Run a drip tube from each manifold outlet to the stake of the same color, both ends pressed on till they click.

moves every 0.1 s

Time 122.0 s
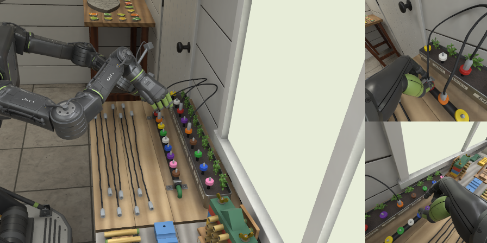C532 R498678562535586538573501432016t515526624i515569625m506543574r490540566l478539559e433659492 L490717620547588495479505402000t520463624i516442626m507455562r490457556l478458551e409679653

R496508482491495503500t500504499i500497499 L497498498t500486495i503516494e501495501
R494511472485492504500t501515496i502486496m500500498r500501498l501500498 L498497498t500501500i500499500e501497500
R492513465482489504500t500504499i500496499m500501500r500501500l501500500 L496496498t500502500i499498500e500498501
R490515463481488505500t501513496i502487496m500500498r500500498l500500499 L487488499t500504500i499496500
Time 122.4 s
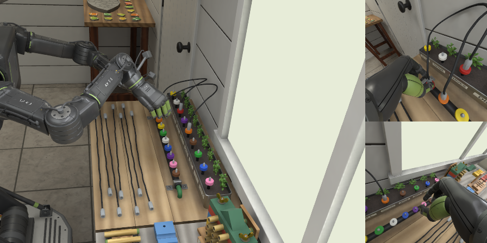C532 R496684550527593524581492441002t516535622i516560623m506543573r490541565l479540558e430658485 L490716620545589494479504402003t520464624i516438627m507455562r490457556l478458551e409677653

R490516463480489505500t499497502i499503502m500500501r500500501l500500501 L476479502501501501500t499510500i499492499m500500502r500502502l500501502
R491516464479489505500t501509498i501491498m500500499r500500499l500500499e488497480 L469470504506506506500t497509501m500501507r500502506l501503503e498496510
R492516465480489505500t500496502i499504502m500500501r500500501l500500501e488497481 L468468505511511513500t497506500i500496499m500501505r500500505l501502505e499478514
R493516467480489505500t500492502i499507502m500500501r500500501e489499483 L473473503515515518500t497502500m499501508r500501503e504461509
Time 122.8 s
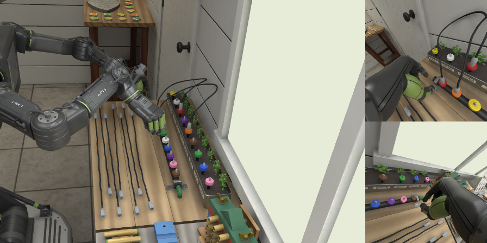C532 R492691533517598498590483460000t516539622i517555623m506544573r490540565l479540558e424657476 L478705621537593498470510405015t517473624i515431626m507456568r490459561l479461554e408673660

R495516468480489505500m500500502e490501486 L480478502518517520500i500501500m499500506r500500502l500500502e505454503
R498515472480489505500e493501490 L483482501519517521500r500500502l500500502e504450496
R500514476480489505500e495501494 L485485501518517521500r500500502e503449492
R502513478480489504500e497501496 L488493502518518521500m500500501r500500502e502454487
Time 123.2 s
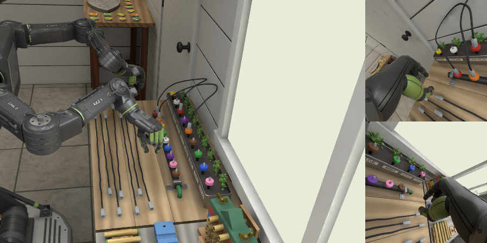C532 R491698519512595471596482481010t515529624i515565625m506544575r490540566l479540559e420657471 L469698622511597520442523422015t516474624i515431626m506456573r490459563l478461557e410652659

R502513479480489504500 L491501503518518521500m500500501r500500502l501500502e503468483
R502514480480489505500 L493509503518517521500r500500502e504485483
R503514479480489505500 L496516502518517521500
R503513478480489505500 L497519501518518520500r500501501l500500501
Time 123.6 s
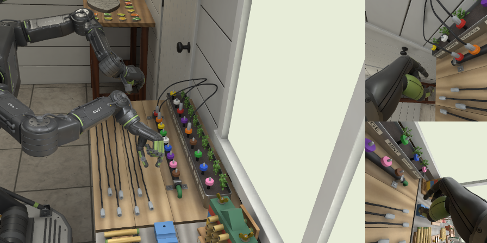C532 R493705509513583446599487503011t515529624i515565625m506544575r490540566l479540559e419658470 L466701625491588547418520447015t516474624i515431626m506457574r490459565l479461559e411643652

R502513479481489504500 L496520502518517520500
R501512481482489504500 L496518502517516519500
R501511483484490504500 L496516502515514516500
R500508487488493503500 L497512502511511512500
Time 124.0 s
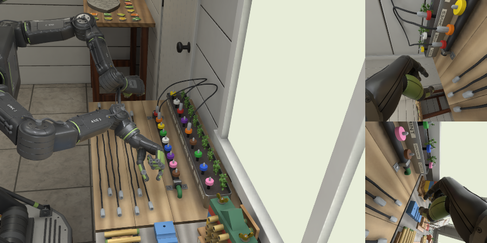C532 R494710500518567428598497521011t515529624i515565625m506544575r490540566l479540559e417659468 L465709626483568571404506472015t516474624i515431626m506457574r490460566l479461560e413646646

R500505492492496502500 L497508502507508508500
R499502497495498501500 L498503501503504504500
R499500500
L499499501500500500500
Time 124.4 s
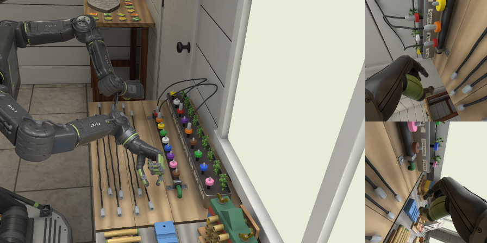C532 R494712497519561423597501525011t515529624i515565625m506544575r490540566l479540559e417660467 L464711627484562577402500479015t516474624i515432626m506457574r490460566l479461560e413647645

hold
R499500500 L499501500i500502500
R499508500500499499500 L499509500t500492498i501509498m500500499r500500499l500500499
R499517500 L499518501t499497500i499503500m500500501r500499500l501500500
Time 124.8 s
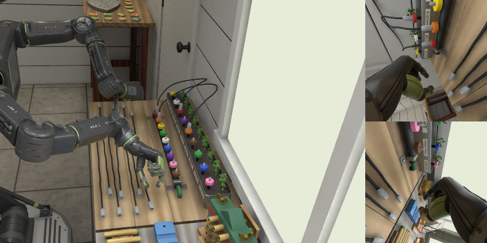C532 R495713497520561424597500525011t515529624i515565625m506544575r490540566l479540559e416661467 L464713626484562577402500479012t516473624i516434625m506457574r490460566l479461560e414648644

R499525499500499500500e502506503 L499525501500499500500t500489498i501511497m500500499r500500499l500500499e503514491
R499528499500498500500 L499529500t500502501i499498501m500500501r500500501l500500501
R499526500 L499527500t501493499i501508498m500500499r500500499l500500499
R498523500e502507503 L498523501t500505501i499495501m500500501r500500501l500500501e501522498
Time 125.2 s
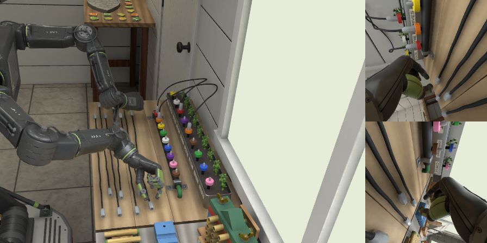C532 R495726496521562424596500527011t515529624i515565625m506544575r490540566l479540559e417664469 L465726626483561577402500478002t516466623i516441624m506457574r490460565l479461559e415655642

R498516501e503506504 L498517501i499496501e499520501
R499510501 L499512501e499516501
R499506501 L499507501
R499504500 L499504501
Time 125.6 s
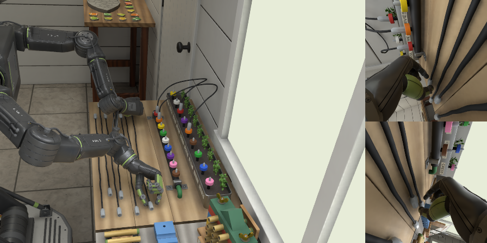C532 R494731497522562424596500527011t515529624i515565625m506544575r490540566l479540559e418666470 L464731627483562577402500478010t515471624i515436626m506457575r490460566l478461560e415662642

R499503500 L499503500
R499502500 L499503500
R499501501
hold
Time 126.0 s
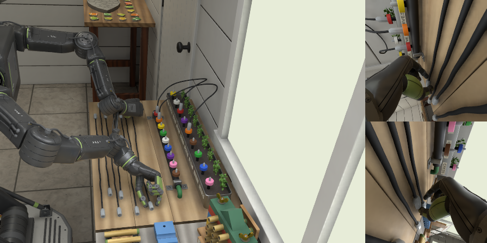C532 R495733496522562424596500527011t515529624i515565625m506544575r490540566l479540559e418667470 L465732626483561577402500478010t515471624i515436626m506457575r490460566l478461560e415663641

hold
Lt500500501
hold
Li500499500
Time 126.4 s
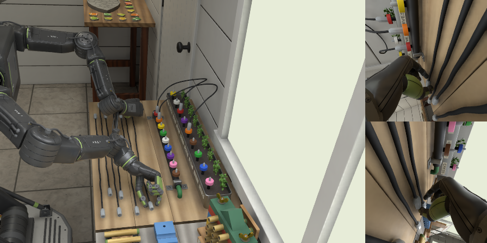C532 R495733496521562424596500527011t515529624i515565625m506544575r490540566l479540559e419667470 L465732626483562577402500478010t514471625i515436626m506457575r490460566l478461560e415663641

Ri499500500 Lt501500500
Rt500505500i500496500 Lt501494500i501505500
hold
R499498500i501495500 Lt501494500i501506500
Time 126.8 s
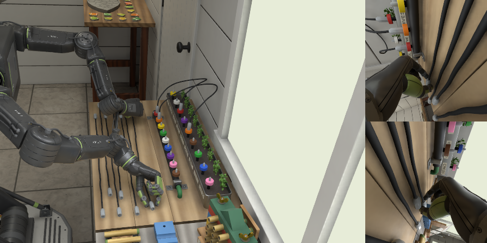C532 R495733497522562424596500527006t515532624i515563626m506544575r490540566l479540559e419667470 L465732626483561577402500478005t515467625i515438626m506457575r490460566l478461560e415663641

Rt501505500i501494500 L498499501t501494500i501507500
Ri501494500
Rt501500500i500498500 Lt501492497i502509497m500500499r500500499l501500499
Rt500507498i501491497m500500499r500500499l500500499 Lt501486494i502516493m500500497r500500497l501500497
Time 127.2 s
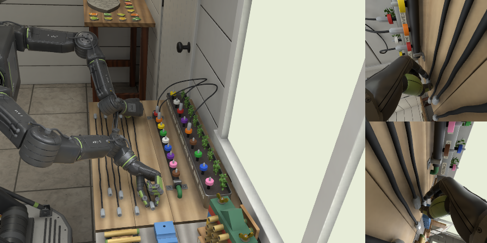C532 R495732497522562424596500527004t515533625i515560626m506544575r490540566l479540559e418667470 L464732626483562577402500478002t515465625i516440626m506457574r490460566l479461560e415663642

Rt501514495i502485494m500500497r500500497l500500497 Lt502481492i504520491
Rt501510496i502490496l501500497 Lt502483494i503516494m500500497r500500497l501500497
Rt500508497i501493497m500500497r500500497 Lt501489497i502510497m500500497r500500497l501500497
R499499501m500500497r500500497l501501498 L499501500t501488496i501512496m500500497r500500497
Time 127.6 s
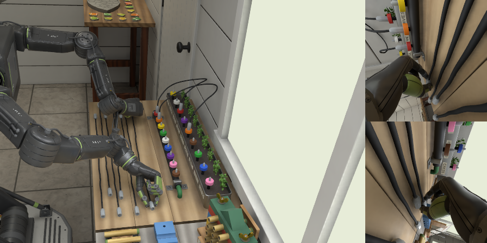C532 R494733496521562424596500527002t515534624i516559625m506544572r491540563l479540556e418667470 L464732627483561577402500478001t515465624i517441626m506456571r490460562l479461556e414663642

Ri501493498m500500497l500500498 Lt501486495i501514495m500500497r500500497l500500498
Rt501508498m500500497r500500497l500500498 Lt502483494i502515494m500500497r500500497l500500498
Rm500500497l500500498 Lt502482493i503517493m500500497l500500498
Rm500500497r499500497l500501498 Lt502484494i503515494m500500497r500499498l500499498
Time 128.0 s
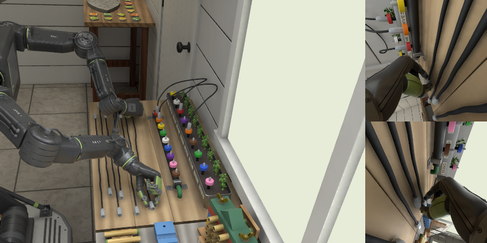C532 R494733496521562424596500527003t515534624i516559625m506544567r491540559l479540554e418667470 L464732627483561577402500478001t515464624i516441625m506456566r491460559l479461553e414663642

R499496501 L499497500499499499500t502481493i503518493m500500497
R498484503503501499500m500500497r500501498l500501498 L499485499497498497500m500500497r499499498l500499499
R498470508508504497500 L500470499494496494500t501484495i502515495m500499498r499499499l500499499
R496459520515509495500 L500459503489491488500t501490497i502510497m500499498r500499499
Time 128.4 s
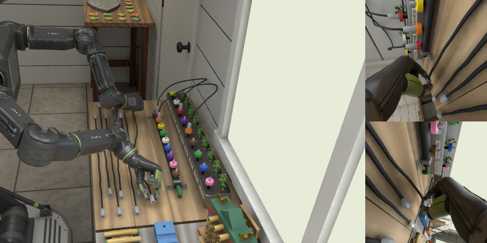C532 R494725499520567429597495523003t515534624i516559625m507544564r490541557l478541551e417665469 L465724626484568572404505473001t515464624i516441626m506456563r490459557l478459552e414659644

R494457531521513494500m500501498r499502499 L499456508484487483500t501492498i502508498r500498499l500499499
R493461539525514493500 L499461513482486481500t501491497i502510497e490479530
R493467541525515492500e510492511 L499468514482486481500t501489496i501512496
R493470541525515492500 L499471514482486481500t501490497i501510497
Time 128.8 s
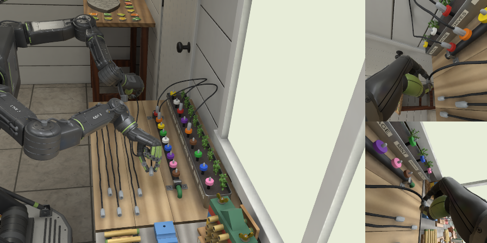C532 R492709516516587453598480497003t515534624i516559625m507545563r490543556l478541551e420662471 L465709630493588547415520451002t515465624i516441626m506455562r490457556l478459551e410651657

R493470541525515492500 L499470514482485481500t501491497i501509497
R492472540525515493500 L498471514482485481500
R492471540526515492500 L497471514482486481500
R492471541526515492500 L497472514482486481500
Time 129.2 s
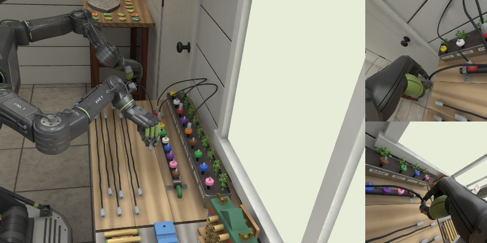C532 R489698535520597486591476467003t515534624i516559625m507545563r490543556l478541551e425661477 L466697635511597521435523428002t515465624i516441626m506455562r490457556l478459551e404649670

R492472541525514492500e512497519 L497473514481486480500
R492472541525514492500 L497473514481486481500
R491473542525515492500 L499474515482486481500
R492480545525515493500 L508478517482485481500e486502516
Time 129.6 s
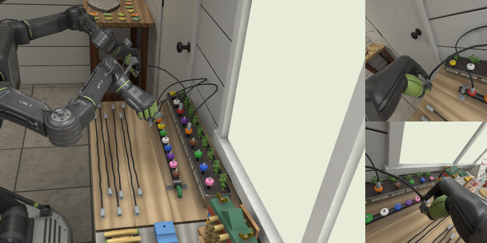C532 R487686554532593516578484440003t515534624i516559625m507545563r490543556l478541551e430660486 L467686640537593498458515411002t515465624i516441626m506455562r490457556l478459551e397649681

R494488549523513493500 L519484521483486482500
R497502552519511494500t500509497i501492497e514511542 L534494524486489485500
R499514554515509495500t501511497i502490497e511516543 L544504526489492488500
R501521554513507495500t500509497i501492497e508518546 L549511526492493490500
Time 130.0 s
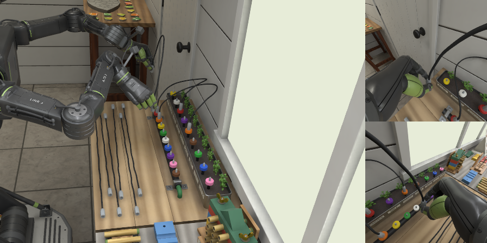C532 R487688578543583535567496426003t515535624i516559625m507545563r490543556l478541551e437666503 L484684649556582487475502403002t515465624i516441626m506455562r490457556l478459551e395653684

R503525550511506496500t500507498i501493498e504520542 L547515524493494492500t501488496i502511496
R507531537508505497500t500508497i501491497e501519534 L537526516495496494500t501487496i502513496
R510532523505503498500t501510497i502490497 L526530510t501485495i502515495
R510527511503501499500t501512496i502488496 L515528504t502483494i503517494
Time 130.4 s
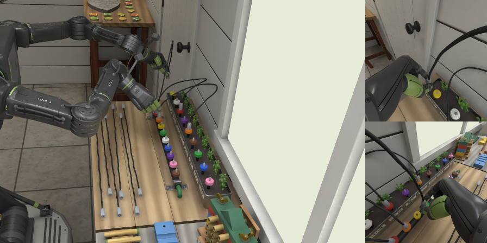C532 R490700592548578540562502421003t515535624i516559625m507545563r490543556l478541551e438674518 L499694656562577484480496402002t515465624i516441626m506455562r490457556l478459551e399660679

R508519503t501514496i502486495 L508520501t502481494i503519493
R504508499t501512497i502488496 L503510499t502484495i503516494
R500501499t500507498i501493498l500501499 Lt501490497i501510496
R499498499500500499500 Lt500492497i501508497
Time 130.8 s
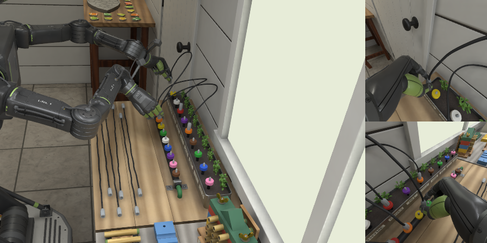C532 R493705593549577541562503421003t515535624i516559625m507545563r490543556l478542551e437676519 L502699656562577485479497402002t515464624i516441626m506455562r490457556l478459551e400663677

hold
hold
hold
hold
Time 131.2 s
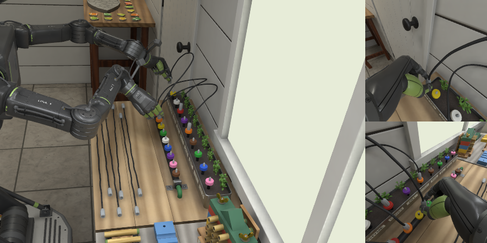C532 R493705593549577541562502421003t515535624i516559625m507545563r490543556l478542550e437676519 L502700656562577485479497402002t515465624i516440625m506455562r490457556l478459551e400663677

R499499498 L499499498
hold
hold
R499499499
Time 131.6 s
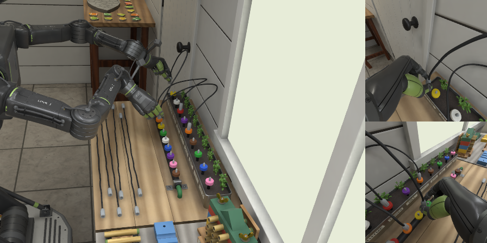C532 R493705593549577541562502421003t515535624i516559625m507545563r490543556l478542550e437677518 L502700656562577485479497402002t515465624i516440625m506455562r490457556l478459551e400663677

hold
hold
hold
L501499497
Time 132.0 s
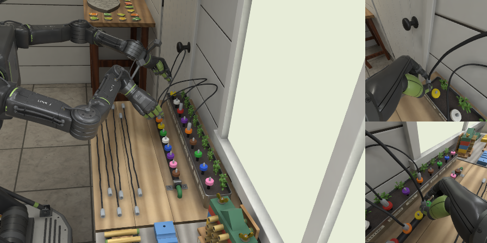C532 R493705593549577541562502421003t515535624i516559625m507545563r490543556l478542550e437677518 L502700656562577485479497402002t515465624i516440625m506455562r490457556l478459551e400663677

L508502487500500499500t501487496i502513496m500500501
L515504478t502484495i503517494
L511503483t502483495
L503500493
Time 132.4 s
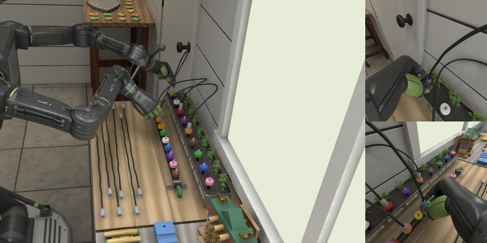C532 R493706593549577541562502421003t515535624i516559625m507545563r490543556l478542550e437677518 L506701649562577485479497402001t515464624i516441625m507455563r490457556l478459551e404664671

Lt502484494
L498499500500500499500
hold
L499499500
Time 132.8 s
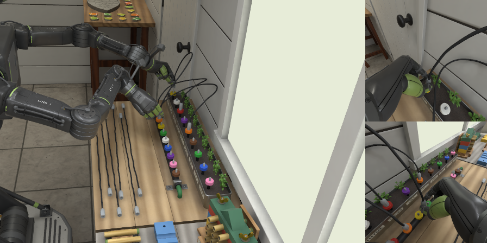C532 R493705593549577541562502421003t515535624i516559625m507545563r490543556l478542550e437677518 L506701649563576485479497402001t515464624i516441625m507455563r490457556l478459551e404664670

hold
hold
L498499499500500501500
L498500499500500503500
L499501499
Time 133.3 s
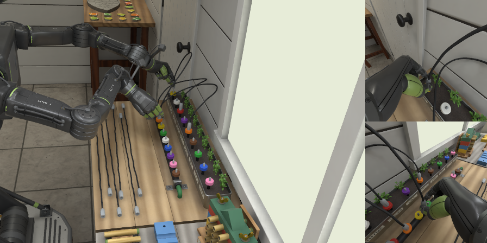C532 R493705593549577541562502421003t515535624i516559625m507545563r490543556l478542550e437677518 L506702649561578485479497402001t515464624i516441625m507455563r490457556l478459551e404664670

L499503499501500502500e502499496
L499505499e501499497
L499504500
L499504500
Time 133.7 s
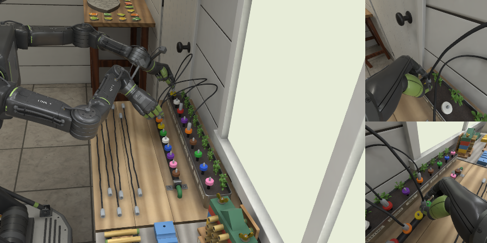C532 R493705593549577541562502421003t515535624i516559625m507545563r490543556l478542550e437676518 L506704649560579485479497402001t515464624i516441625m507455563r490457556l478459551e405664669

L499503500
hold
hold
hold
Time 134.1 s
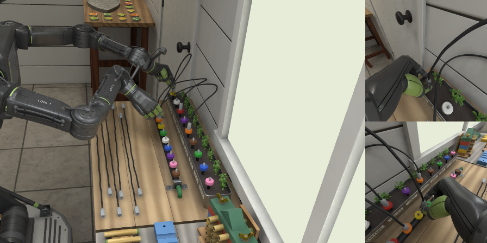C532 R493705593549577541562502421003t515535624i516559625m507545563r490543556l478542550e437676518 L506705649560579485480497402001t515464624i516441626m507455563r490457556l478459551e405664669

L498501499
hold
L499501499
Lt502481493i503521492
